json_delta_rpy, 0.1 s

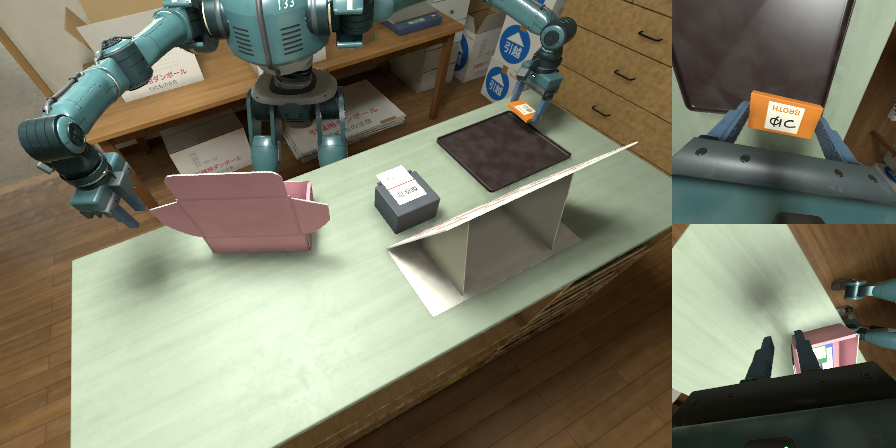R 630 -206 191, -11 0 -99, -99 -5 11, 30. L 127 728 74, 1 0 -100, -93 -36 -1, 89. Base. Camera 1029 248 695, -60 -8 -80, -5 100 -6

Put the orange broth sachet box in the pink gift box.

{"left": {"position": {"x": 4.7, "y": -7.5, "z": 16.6}, "grip": 0.77}}
